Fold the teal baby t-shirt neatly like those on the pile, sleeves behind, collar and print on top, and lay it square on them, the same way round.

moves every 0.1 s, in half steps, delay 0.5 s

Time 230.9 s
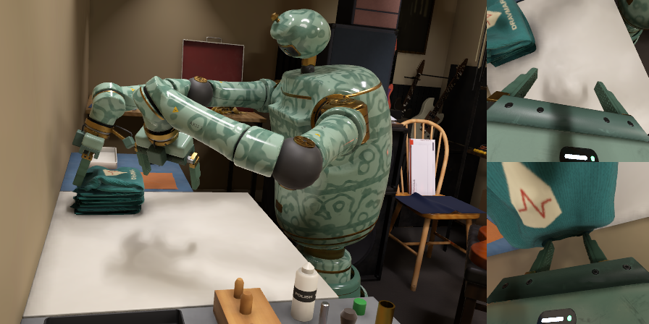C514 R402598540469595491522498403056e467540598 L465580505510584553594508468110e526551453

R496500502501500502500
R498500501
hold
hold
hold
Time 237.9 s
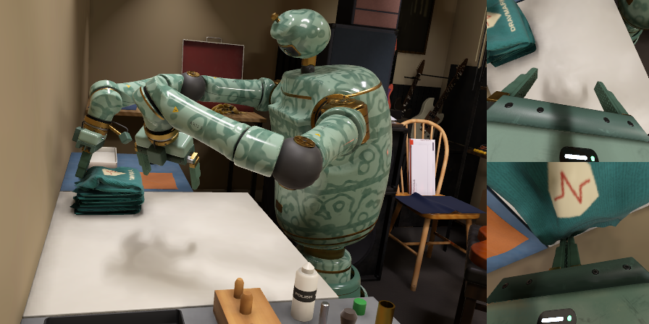C514 R399598552473596492506494400002e461537610 L465580505510585552594508468110e526551453

R496500500
R494500500500500504500
R495500498500500504500
R496500500
R497502499499500503500
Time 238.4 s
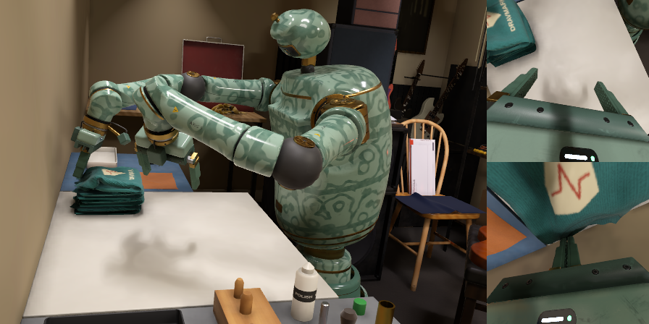C514 R398598551470595491506493400002e461537611 L465580505510584552594508468110e526551453

hold
hold
hold
hold
hold
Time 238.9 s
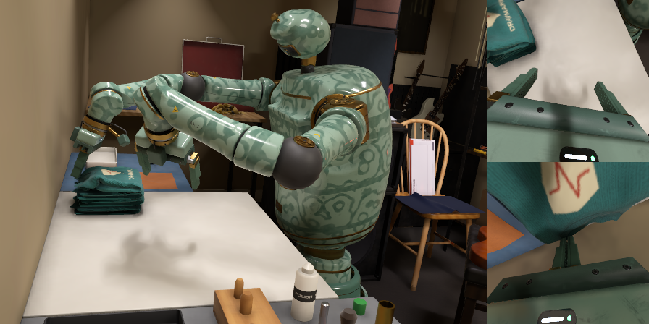C514 R396598551467594491507493400002e461538611 L465580505510585552594508468110e526551453

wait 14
R500498500 L499500503502498499500
R500496500 L497500503503494497497
R502492499 L495500504503490492500
R503488501499500498505 L494500507505488491500
R503486501 L492500508506484489500
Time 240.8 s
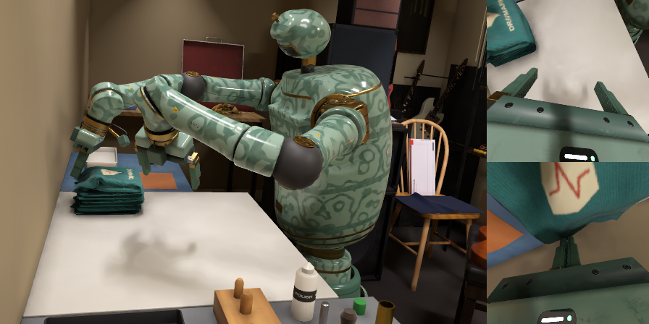C514 R396598551466594490507492401002e461538611 L465580505510585552594508468110e526551453

R500484500 L490502508507482486494
R502482499501500497500 L489500509509478485500
R503480501501500497504 L487500510508476484496
R504478500501500497500 L487500510510476483500
R505478502501500497504 L484502513510474483497
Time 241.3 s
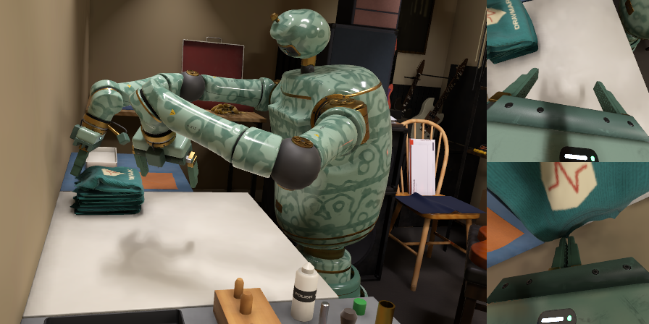C514 R396596551467594490506492401004e461536611 L463580506511582557597503477107e525551454

R509478501500500496500 L484502513509472481500
R513478499500500496504 L485502511509474481496
R514480498 L485500511512474482500
R516482498501500497500 L483500511512474482496
R517486499502500495500 L483500511509474481500
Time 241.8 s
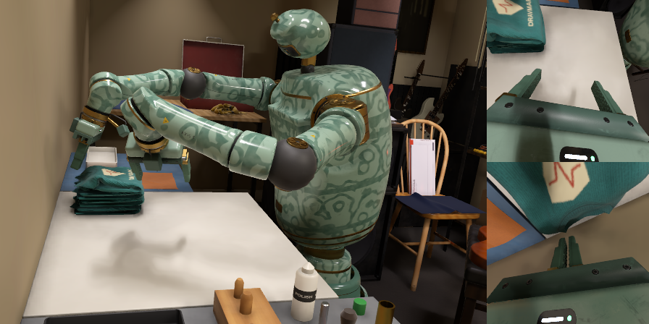C514 R397591551469595491506493400010e462534610 L459581508509575566599489499094e523552455

R517490499502500495504 L483500511509472481496
R519494499 L485502511510472483500
R521496498501500497500 L484502509510474483497
R521496498500500496500 L483500511509474481500
R521498498500500496504 L483500511511474480496
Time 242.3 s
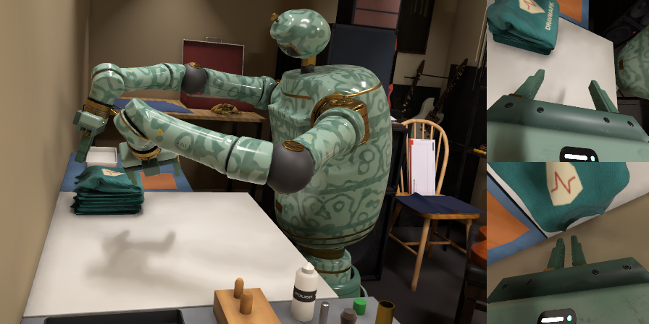C514 R400586550473596492506494400014e462530610 L455582511505567574593471520086e522554455

R521498498 L482502509510474483500e506500498
R523498497501500497500 L482502509510472483496
R523498499500500496500 L482500509510472483500
R525498498500500496503 L484502509509474481497
R525498498 L482502509511474480500
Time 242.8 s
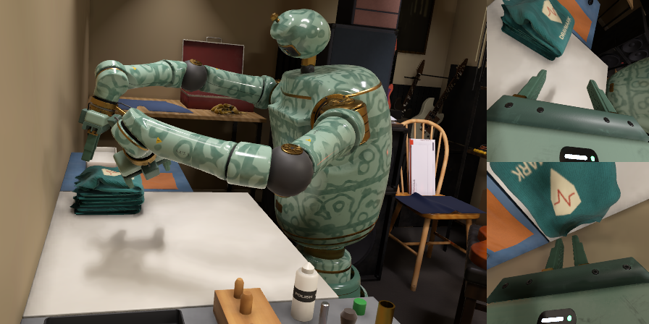C514 R405585550476597493506494400022e462528612 L450582514496559580579453538075e523556456

R525498498501500497500 L482500509512474482496
R523498499500500496500 L482500509510474483500
R523498499500500496500 L482502509509474481496
R525498498501500497500 L482502509509472481500
R525498498501500497503 L482502509510472483496
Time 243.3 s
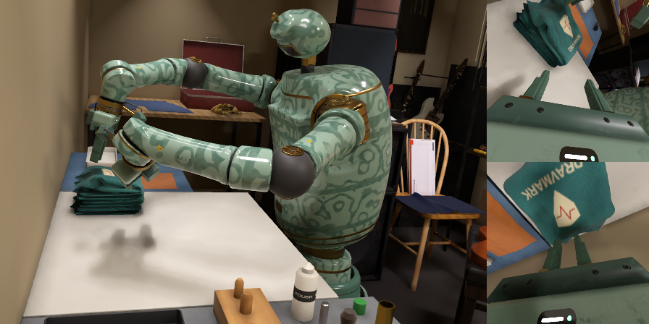C514 R411585549478597493506495400025e461526615 L445583516486553583558436551068e523556455

R525498498501500497500 L482502508510474483500
R523500499502500495500 L482502508511474480497
R522500500 L482502508511474480500
R520500501500500496500 L483502507510472483496
R520502502500498496500 L483502507510472483500
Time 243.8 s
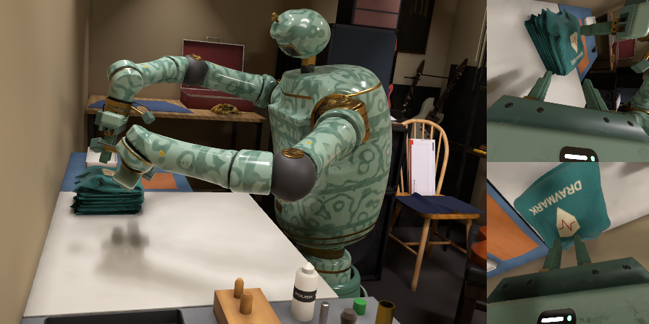C514 R418585549481598494506495400026e461525617 L440584518473549583533424555056e525557455

R520506502502498495500 L482502508510474483496e499488498
R520510502503498497500 L482502508509474481500
R520510501503496497503 L483502507509476481500
R518510501500496496500 L487502505508478484500
R514510503500496496500 L489502505507480486496
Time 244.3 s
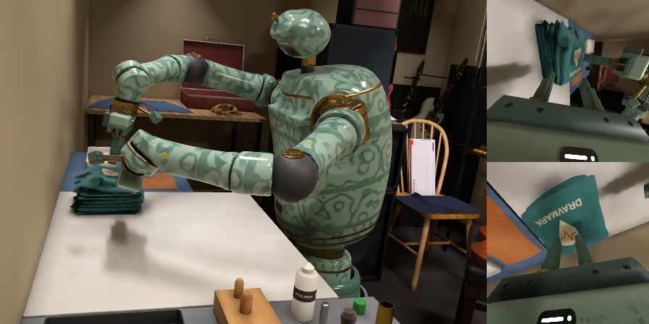C514 R423585549484599495506496400028e461524617 L435585520462546580508415553049e525557455

R512508502501496497500 L489502505506482489500
R512506502501498497500 L491502504505486491500
R509506501501498497500 L494500502504490494500
R507504501 L496500502502492495500
hold
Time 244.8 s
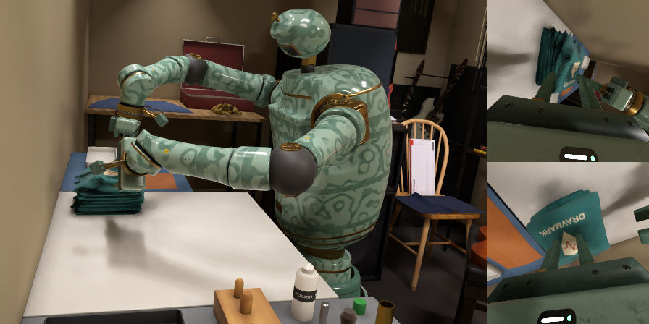C514 R427588549488599496509497400031e460524618 L431586522453546575483412544041e524555455

hold
hold
R500500500 L501500502500502500500
R502502499 L501500502500506500500
R503504501 L499500503500508500500
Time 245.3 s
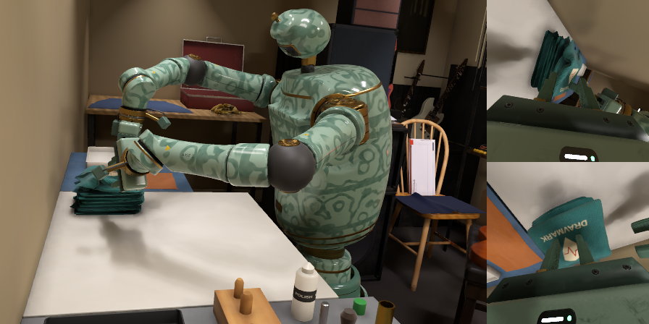C514 R429590549490599497511498401031e460525619 L428586522448547571473412538041e523553455

R501506502501500497500 L497498503500510500500
R501506502 L497500503500512500500
R502506499 L496500506501512502500
R502506499 L496500510501512502500
R500506500 L494502511500510500500
R501506502 L492502512500510500500
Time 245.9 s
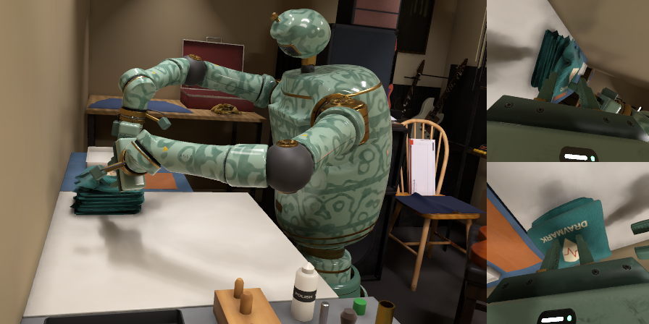C514 R430590549490599497511498401031e460526618 L428587523451547573474412539041e521554456

R501506502499500498500 L492502512500510500500
R500506500501500497497 L493504514503510501500
R500506500501500497496 L493504514503510501500e481522521
R502508499 L491506515503512501500e478524524
R503506501500500500503 L488508518503510501500e477522527
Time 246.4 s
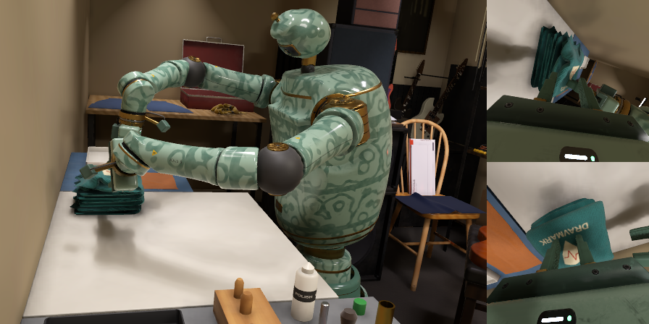C514 R429592549491600497511498401031e460527618 L426587525459547578479411541041e517556459

R501506502 L488510522501508502500e478524526
R501506502 L488508524501504502500e482524525
L491504521e488520518
R502502499 L495500515500500500500e492512512
L499500509
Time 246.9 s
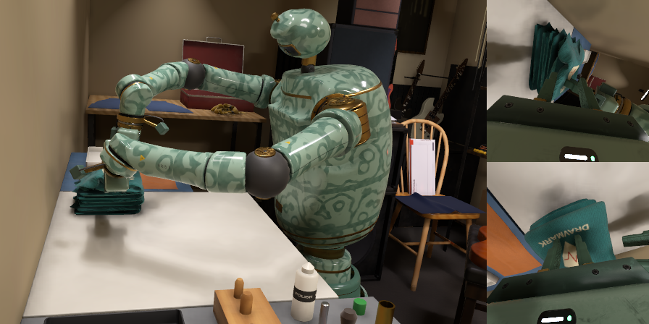C514 R429594549493600498511499401027e460528617 L424589528467545583484411542041e511561465

hold
hold
R500500500499500498500
hold
hold
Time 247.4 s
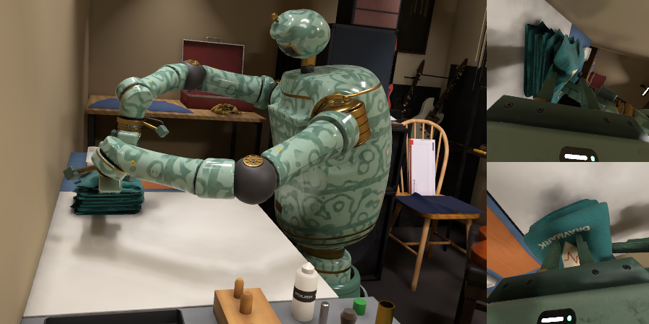C514 R429596549493600498511499401030e460529617 L421590533469544584485410541041e508565469

L500498500
R501500502 L497496499
R501502502 L494496496
L490496496
R502502499 L488498498
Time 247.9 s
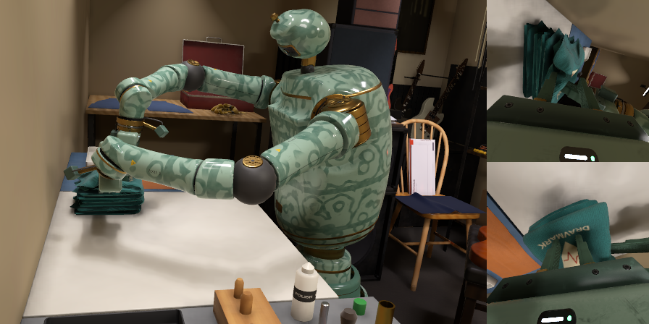C514 R429596549494600498510498401030e460529617 L421590533469544584485410541041e508565469

L489496500500498500500
L489496500
L489496500500498500500
L489498500500496500500
L489498500
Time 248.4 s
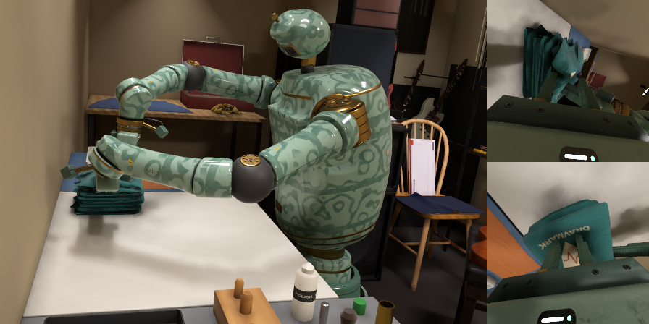C514 R430596549494600498511498401030e460530617 L419590532469544584485410541041e507565471

L491498499500496500500
L491498499500496500500
L493500499500496500500
L493500499500496500500
L496498500500496500500
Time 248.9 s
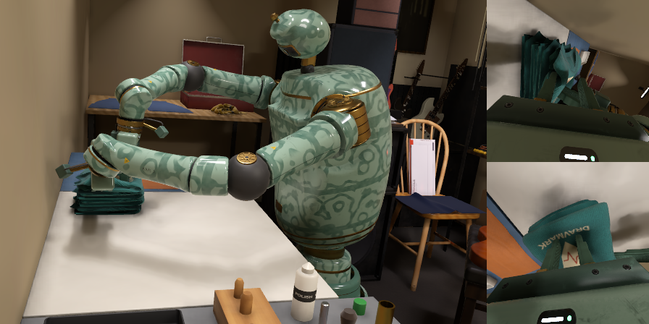C514 R430596549494600498511498401030e460530617 L416590532467544584484410541041e505564472

L497498499500496500500
hold
L500500500
hold
hold
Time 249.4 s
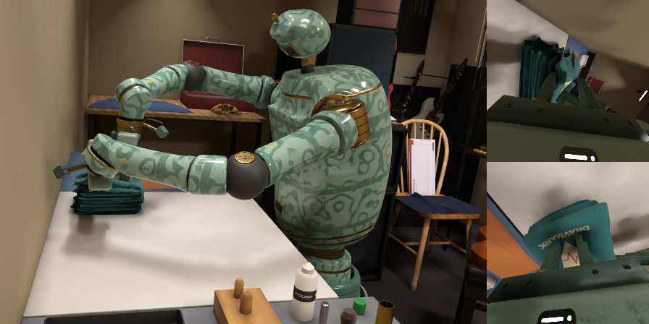C514 R430596549494600498511498401030e460530617 L414590532464544582482410540041e504564473

hold
L500498500
hold
L497500499
L497500497501498502500
L496500495
L497500493500496500500
L496498491500496500500
L497498488500496500500
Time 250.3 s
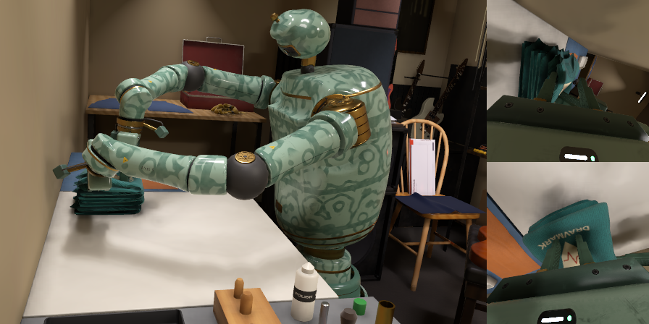C514 R430596549494600498511498401030e460530617 L413590532464544582482410540041e504564473

R501496502 L497500488500494500500
R501492502 L499500487500494500500
R501488502501500502500 L500496485498494501500
R502484499501500502503 L501494482498492501500
R503480501 L502494480497492499500
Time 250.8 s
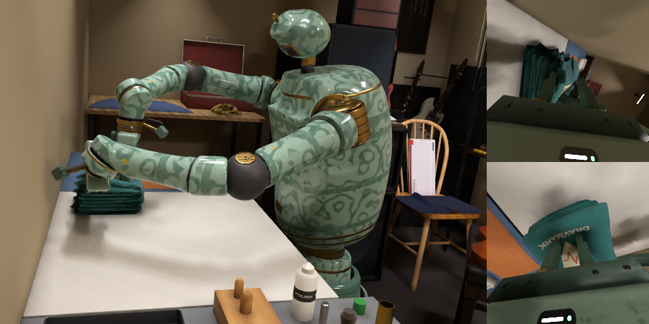C514 R430596549494600498511498401030e460530617 L412590530461543581481410539041e505565473

R503476501 L504494479499492498500
R499476503501500502500 L508490477497492499500
R499476503 L515488479497494499500
R501478502499500503500 L521486476497494499500
R500480504498500501503 L527484476497494499500
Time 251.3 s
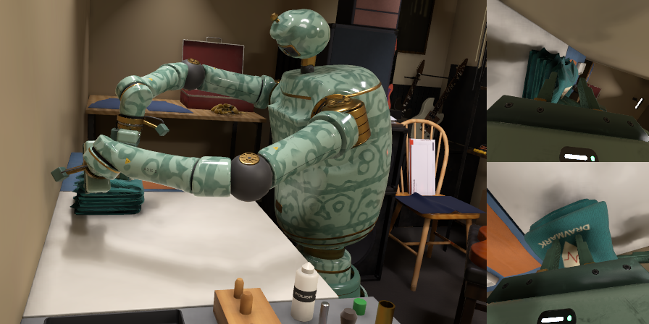C514 R430594549493600498511499401033e460528618 L412589526456544578479410539041e507564470

R495480509494502500500 L532482478497494497500
R488482513491504499504 L535482479497494497503
R482484520486506497500 L534484482497494497500
R478484524481508497500 L532486483497494497500
R474486530476510495500 L531488485497494499500
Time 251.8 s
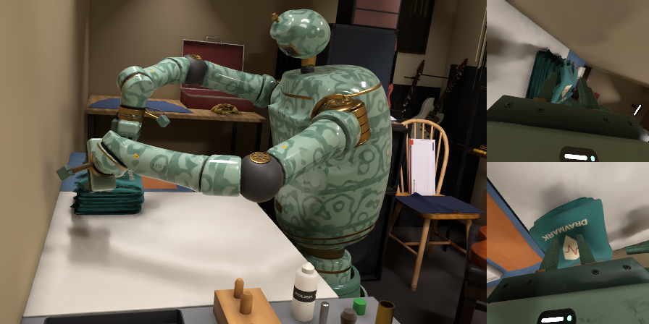C514 R429588550491600498511499401033e460524619 L415587520452547574475411539041e513562463

R472486531474510494500 L530488488497494499503e530480479
R469486534472510494503 L530490490497494499500
R468488533472510494500 L530490490497494499500
R470490532472508496500 L532492489498494496500
R472490527472506496500 L533490491498494496503
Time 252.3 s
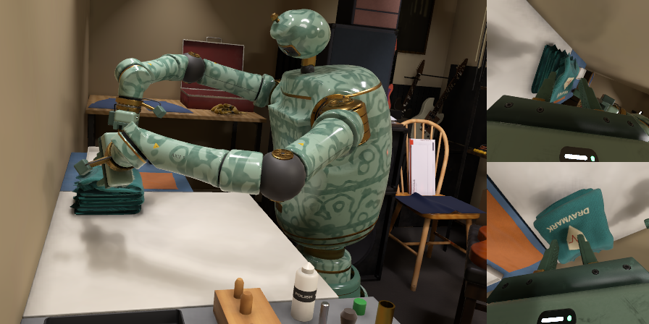C514 R425583554493599486505487401037e458525630 L424583514448550570470413540044e523557456

R475492523473504498500 L534490493497494499500
R478496520476502499500 L534492493497494499500
R481498517478502498500 L534492494499494498500
R483500516478500498500 L535492496499492498503
R483500516477500501500 L535492496497492499500
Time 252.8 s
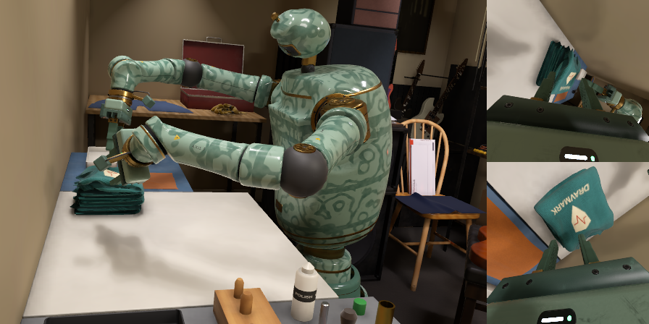C514 R416580563496593462496462408040e456531647 L432581511445552565466415540050e531553451

R483502516477502503500 L536492498497494499500
R484504513477502503500 L538494497498494496500
R485506511477500501500 L539496499498492496504
R485508511477500501500 L538496502499492498500
R485508511477500503500 L536496503499494498500
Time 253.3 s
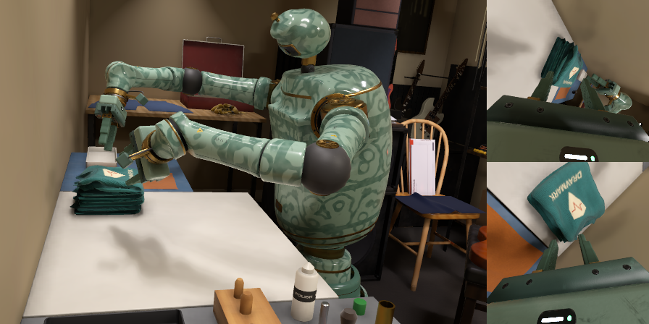C514 R410580568497582443493443418040e457539657 L441578510441554560463416539053e540550447

R487510510478500505500 L532496504499494498500
R489510509480500504500 L528496506500494500500
R492510506482500503500 L526498505500496500500
R494508502486500502500 L520498502499496498503
R496506502490500502500 L516498502
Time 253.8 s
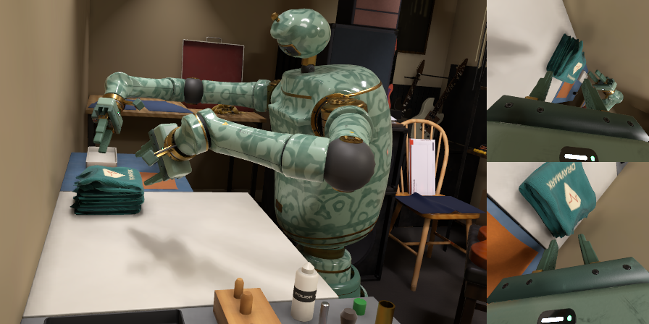C514 R405581571496568427493427432040e459548663 L450577509438556555459417538057e549547445

R497504503493500503500 L512498504498498501500
R499502503
R500498500498500501500 L503500501500500500500
R500498500
hold
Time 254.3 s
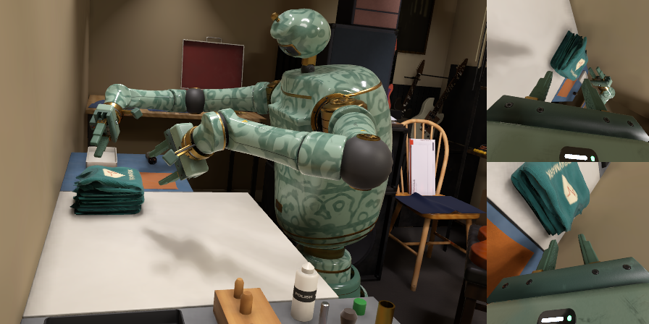C514 R403584572494556417495417444040e461555666 L457576511437557552456418536060e554546445

hold
hold
R503500497499498498500
R505502491497498499500
R507506486496496500500
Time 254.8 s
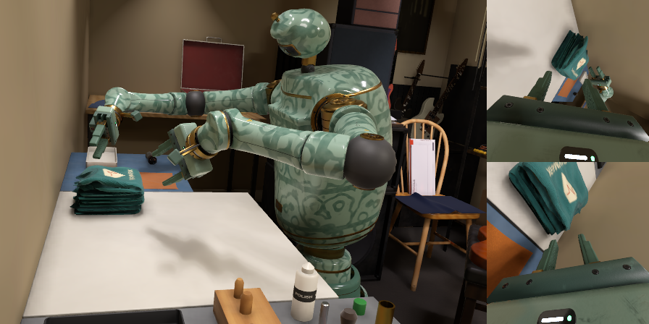C514 R402584573494553416496415447040e461557666 L458577511436557552456418536060e555546445

R510508483494496500500
R510510483494496500500
R509508481494496500500
R509508481494496500500
R509508479
R507508480496498502500
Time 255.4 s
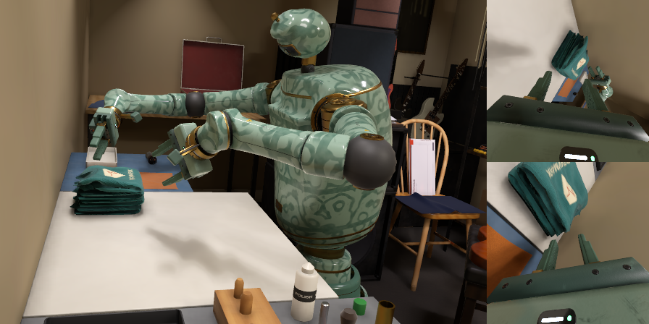C514 R403585571496552414497414449040e461558664 L458577511436557552456418536060e554546445

R507508480494498500500
R505510481494498500500
R505510481494500500500
R504506479
R504504479
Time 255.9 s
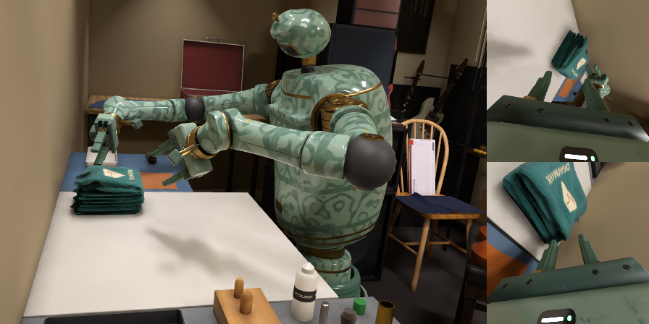C514 R405588565498547412499412453040e461562661 L458577511436557552456418536060e554546445

R502502478498500501500
R502502480
R502500484
R502498488
hold
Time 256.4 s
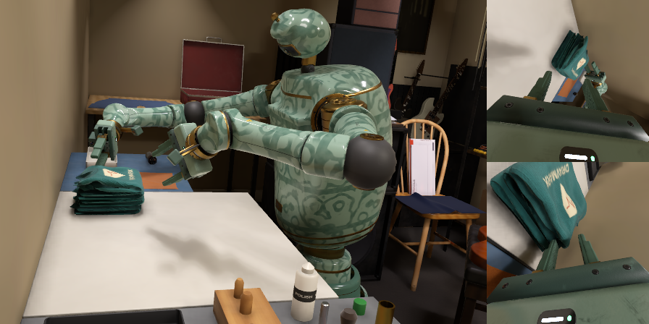C514 R406590561499543410499410457040e461565659 L458577511436557552456418536060e554546445

hold
hold
R500498500
R497498499
R493498499500502500500
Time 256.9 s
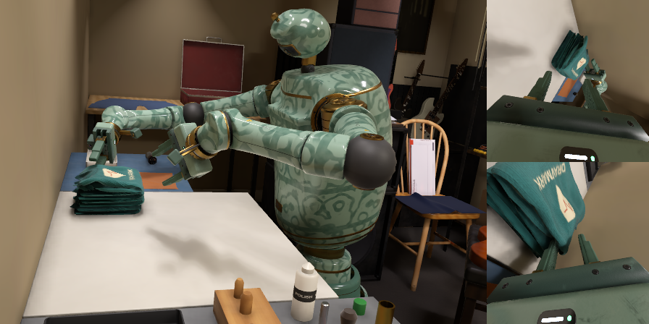C514 R407591556499542409499409458040e461566655 L458577511436557552456418536060e554546445

R490496497
R492496497500502500500
R492496497498502501500
R492498497498504501500
R492498497500504500500
R492496497
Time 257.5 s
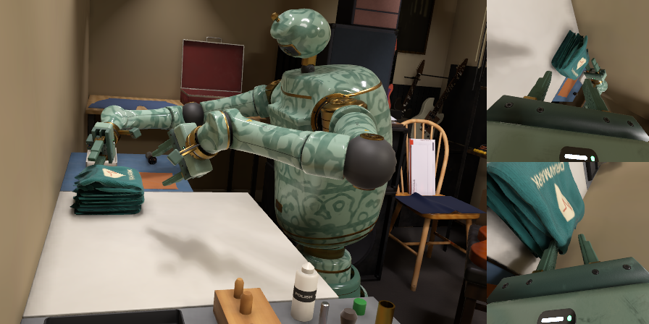C514 R406591555498542409499409458040e460565654 L458577511436557552456418536060e554546445

R490496497500502500500
R490496497500504500500
R490496497
R492496497500504500500
R492498497
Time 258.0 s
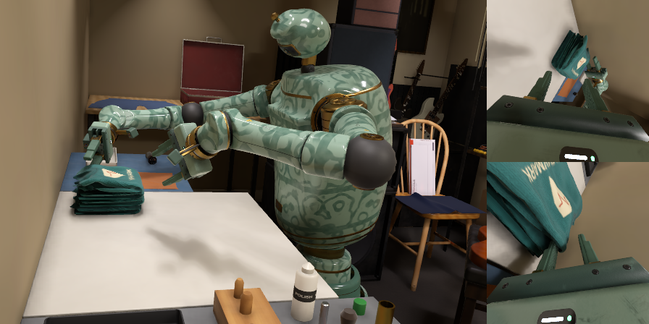C514 R404590555496542409498409458040e460565652 L458577511436557552456418536060e554546445

R493498499501502502500
R494498500501502502500
hold
hold
hold
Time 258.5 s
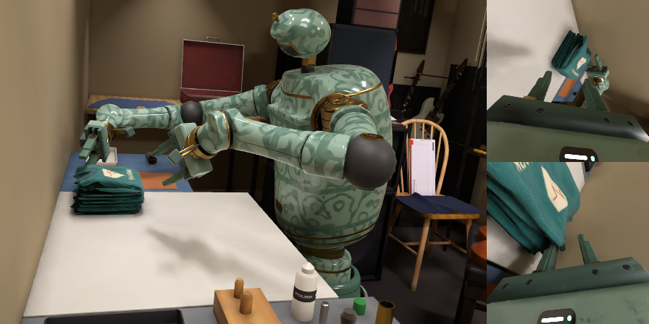C514 R401590553493542409496409458040e460564650 L458577511436557552456418536060e554546445

R497500503500504500500
R492502508500506500500
R491502515
R491500519500504500500
R493498525
